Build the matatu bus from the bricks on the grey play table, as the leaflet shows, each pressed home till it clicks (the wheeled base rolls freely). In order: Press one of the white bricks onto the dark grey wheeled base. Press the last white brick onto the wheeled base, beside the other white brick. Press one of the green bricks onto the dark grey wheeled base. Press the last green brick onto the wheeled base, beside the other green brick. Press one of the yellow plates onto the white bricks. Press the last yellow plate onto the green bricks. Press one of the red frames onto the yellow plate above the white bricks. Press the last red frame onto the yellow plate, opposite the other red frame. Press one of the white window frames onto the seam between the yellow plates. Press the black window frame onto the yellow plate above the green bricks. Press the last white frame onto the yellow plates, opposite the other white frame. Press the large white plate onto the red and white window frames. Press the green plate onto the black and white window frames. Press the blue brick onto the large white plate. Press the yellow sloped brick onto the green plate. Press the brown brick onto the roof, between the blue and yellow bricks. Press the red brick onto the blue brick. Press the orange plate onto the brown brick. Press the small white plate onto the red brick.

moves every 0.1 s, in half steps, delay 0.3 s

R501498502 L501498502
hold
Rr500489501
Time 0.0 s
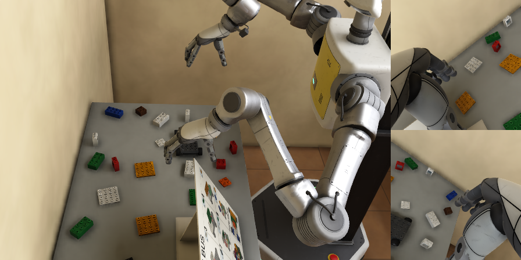C541 R521697560500600500400500502104t509490633i525612635m507613635r489613631e545655646 L509708458500600500600500498104t509510633i525388635m506387635r489387631e586702400

Rr499455493
Ri501500500r499437468
Rr500446443
Rr501474449
hold
Rr501500492
Rt500502501i500499500r500500497
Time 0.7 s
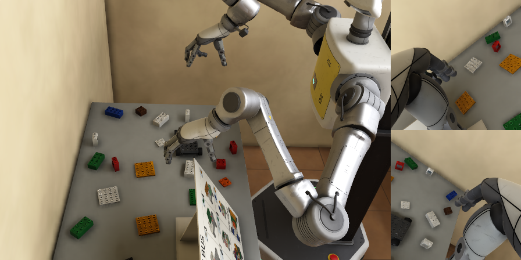C541 R521697560500600500400500502104t509490633i526612635m507613635r488549600e545655646 L509708458500600500600500498104t509510633i525388635m506387635r489387631e586702400

R501506494t501506501i500496501m500496500
R500516482t501509501i500493501m500493500r500500499
R495534462500502500500t502510500i500490500m500490500
R492550442t501507500i500489500m500489500
R489562429500502502500i500491499m500489500 L502498500
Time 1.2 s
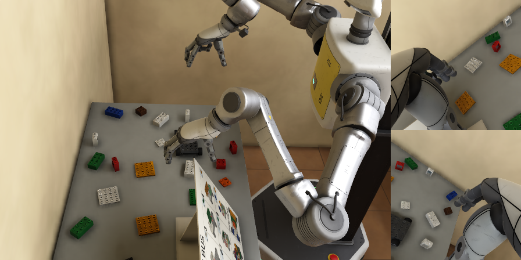C541 R521697560500600500400500502104t509491633i526611635m507613635r489543572e544656645 L509708458500600500600500498104t509510633i525388635m506387635r489387631e586702400

R488568423500504502500t500502499i500491500m500489500
R489570421t501505500i500490500m500489500
R489570421498502501500t501509500i500490500m500489500
R489572421498502501500t502510500i500496500m500495500
R489572421498504501500t502509500i500496500m500496500
